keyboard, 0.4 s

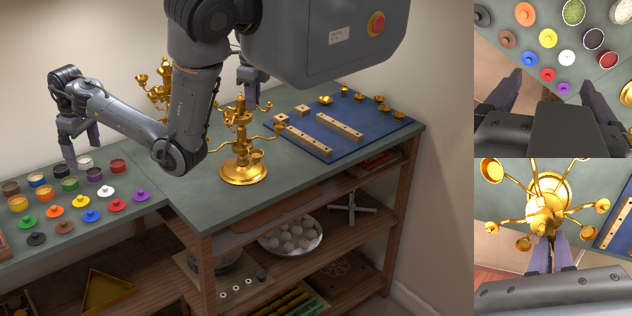R 20 661 1254, -1 100 1, 46 0 89, 11. L -435 728 1134, 0 100 0, 36 0 93, 94. Base. Camera 898, -2 56 83, 100 3 0

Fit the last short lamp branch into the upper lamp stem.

R> a5 f4 s3 x11
